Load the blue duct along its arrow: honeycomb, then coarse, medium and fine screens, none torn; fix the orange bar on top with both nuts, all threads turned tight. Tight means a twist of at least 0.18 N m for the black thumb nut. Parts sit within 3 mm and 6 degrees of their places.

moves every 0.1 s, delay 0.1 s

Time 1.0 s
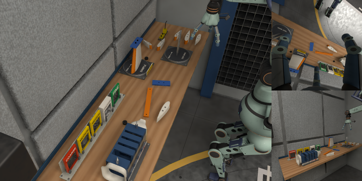C543 R593687561500600501458501409142t500418647i571541647m429541647e673624528

hold
B501501500
B502503500
B504506501
B506510501
B508514501
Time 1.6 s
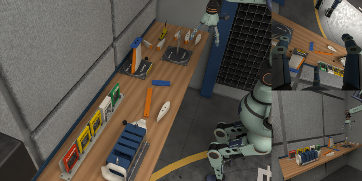C543 R592687560500600501458501409142t500418647i571541647m429541647e670624527

B509516501
B511519501
B513522502
B515524502
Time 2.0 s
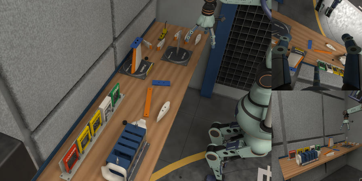C543 R584687555500600501458501409142t500418647i571541647m429541647e663624521

B517527502
B518529502
B519531503
B520533503
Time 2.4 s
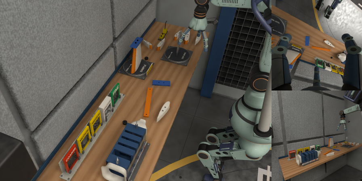C543 R572687546500600501459501409142t500418647i571541647m429541647e650624513

B521535503
B521536503
B522537503
B523538503
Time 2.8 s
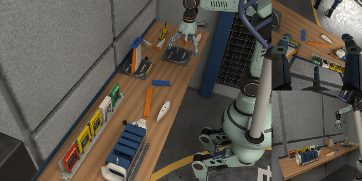C543 R557687535500600501460501408142t500418647i571541647m429541647e635624503

B523539503
B524539503
B524539503
B523539503
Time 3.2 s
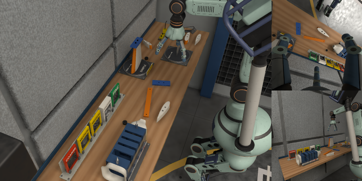C543 R542687524500600501460501408142t500418647i571541647m429541647e623624494

B523538503
B523537503
B522536503
B521535503
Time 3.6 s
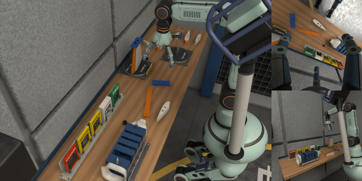C543 R524687511500600501461501408142t500418647i571541647m429541647e603624480

B520533503
B519532503
B518530502
B516527502
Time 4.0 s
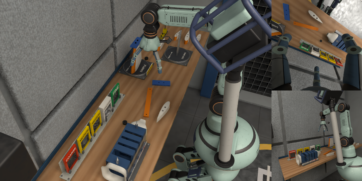C543 R511687501500600501462501407142t500418647i571541647m429541647e593624473

B515525502
B513522502
B512520502
B511517501
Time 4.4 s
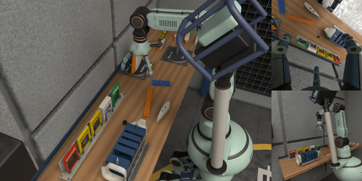C543 R501687493500600501463501407142t500418647i571541647m429541647e582624465

B509514501
B506511501
B504507501
B502504500
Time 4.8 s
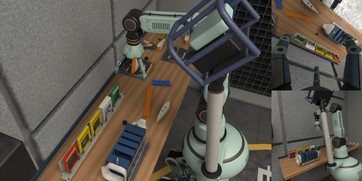C543 R494687488500600501463501407142t500418647i571541647m429541647e576624460

hold
hold
hold
R495506502500505500500t500509500i492495500m508495500
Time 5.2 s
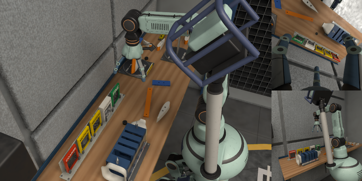C543 R494687488500600501463501407142t500418647i571541647m429541647e575624460

R489513503500511500500t500512500i490494500m510494500
R485519504500515500500t500511500i491495500m509495500
R483521505500517500500t500508499i491495499m509495499
R482522506500518500500t500506500i491495500m509495500
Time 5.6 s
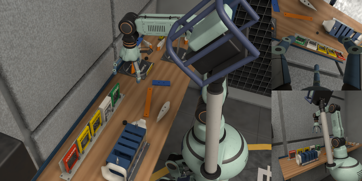C543 R490692489500600501450501413125t500430647i561535647m439535647e571625461

R482522506500518500500t500505500i491495500m509495500
R482522505500518500500t500506500i490494500m510494500
R482522505500518500500t500507500i490494500m510494500
R482522505500519501500t500508500i490494500m510494500
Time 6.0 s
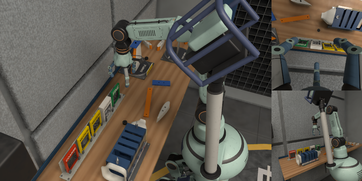C543 R481703491501600500426501432099t500439647i548528647m452528647e560627465

R482522505500519501500t500508500i490494500m510494500
R482522506500518500500t500508500i490494500m510494500
R482522506500518500500t500508500i490495500m510495500
R482522505500518501500t500508500i495498500m505498500
